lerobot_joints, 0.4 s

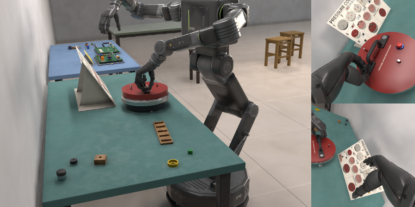R joints 72 83 -46 119 90 -78 16, 393 -347 358, 0 0 -100, 94 34 0, 96, tips 15 -12 123, 21 106 124, 4 106 125, -13 107 122, -28 104 102. L joints 86 35 -105 104 67 -39 25, 457 37 121, 0 1 -100, -58 81 0, 18, tips 17 -29 124, 24 -62 125, 6 -63 125, -10 -43 56, -22 -42 50. Torso joints 351. Base. Camera 1365 1342 609, -56 -76 -34, -79 61 -5
{"right_j1.pos": 72.1, "right_j2.pos": 82.9, "right_j3.pos": -45.8, "right_j4.pos": 118.7, "right_j5.pos": 90.5, "right_j6.pos": -78.2, "right_j7.pos": 16.2, "right_grip.pos": 100, "right_thumb_x.pos": 15.0, "right_thumb_y.pos": -12.1, "right_thumb_z.pos": 123.0, "right_index_x.pos": 21.1, "right_index_y.pos": 105.7, "right_index_z.pos": 124.2, "right_middle_x.pos": 4.0, "right_middle_y.pos": 106.4, "right_middle_z.pos": 125.3, "right_ring_x.pos": -12.5, "right_ring_y.pos": 106.8, "right_ring_z.pos": 121.6, "right_little_x.pos": -28.2, "right_little_y.pos": 104.4, "right_little_z.pos": 102.2, "left_j1.pos": 86.0, "left_j2.pos": 35.1, "left_j3.pos": -105.2, "left_j4.pos": 103.6, "left_j5.pos": 66.5, "left_j6.pos": -38.9, "left_j7.pos": 24.6, "left_grip.pos": 19, "left_thumb_x.pos": 17.2, "left_thumb_y.pos": -29.4, "left_thumb_z.pos": 124.4, "left_index_x.pos": 23.9, "left_index_y.pos": -61.8, "left_index_z.pos": 125.1, "left_middle_x.pos": 6.3, "left_middle_y.pos": -63.0, "left_middle_z.pos": 124.7, "left_ring_x.pos": -10.1, "left_ring_y.pos": -43.3, "left_ring_z.pos": 55.5, "left_little_x.pos": -22.0, "left_little_y.pos": -41.9, "left_little_z.pos": 50.4, "t1.pos": 351.3, "forward.pos": 0.0, "left.pos": 0.0, "turn_left.pos": 0.0}

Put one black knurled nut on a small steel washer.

{"right_j1.pos": 72.1, "right_j2.pos": 82.9, "right_j3.pos": -45.7, "right_j4.pos": 118.8, "right_j5.pos": 90.5, "right_j6.pos": -78.2, "right_j7.pos": 16.2, "right_grip.pos": 100, "right_thumb_x.pos": 14.9, "right_thumb_y.pos": -12.0, "right_thumb_z.pos": 123.1, "right_index_x.pos": 21.1, "right_index_y.pos": 105.6, "right_index_z.pos": 124.2, "right_middle_x.pos": 3.9, "right_middle_y.pos": 106.3, "right_middle_z.pos": 125.3, "right_ring_x.pos": -12.6, "right_ring_y.pos": 106.7, "right_ring_z.pos": 121.6, "right_little_x.pos": -28.2, "right_little_y.pos": 104.3, "right_little_z.pos": 102.2, "left_j1.pos": 86.4, "left_j2.pos": 35.2, "left_j3.pos": -104.9, "left_j4.pos": 103.7, "left_j5.pos": 67.3, "left_j6.pos": -39.4, "left_j7.pos": 24.4, "left_grip.pos": 5, "left_thumb_x.pos": 17.0, "left_thumb_y.pos": -30.4, "left_thumb_z.pos": 124.1, "left_index_x.pos": 23.9, "left_index_y.pos": -60.8, "left_index_z.pos": 125.1, "left_middle_x.pos": 6.3, "left_middle_y.pos": -62.1, "left_middle_z.pos": 124.8, "left_ring_x.pos": -10.2, "left_ring_y.pos": -43.5, "left_ring_z.pos": 55.4, "left_little_x.pos": -21.2, "left_little_y.pos": -41.1, "left_little_z.pos": 51.0, "t1.pos": 351.3, "forward.pos": 0.2, "left.pos": 0.2, "turn_left.pos": 0.0}
